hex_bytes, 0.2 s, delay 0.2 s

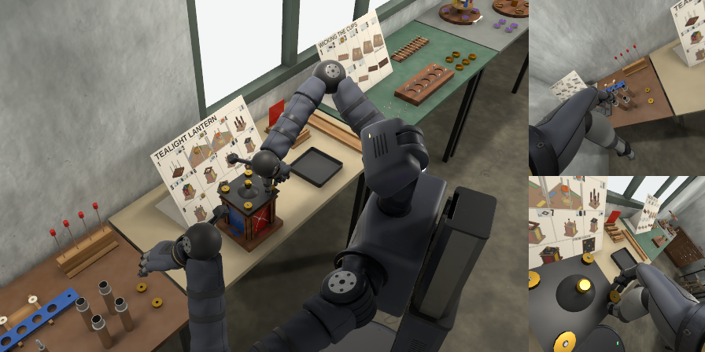R 19 1096 1069, 0 100 0, 31 0 95, 26, tips 15 26 124, 24 67 125, 7 68 125, -10 40 66, -22 39 60. L -205 939 640, 0 100 0, 90 0 -44, 96, tips 15 12 123, 21 -106 124, 4 -106 125, -13 -107 122, -28 -104 102. Base. Camera 1287, 0 70 71, 100 0 0

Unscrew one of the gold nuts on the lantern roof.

80880B8027FF8027E8CFD7FE8348008007CC8008007BF800800800800800800800800800800800800800000800800800800800800800800800800800800800800800800800800
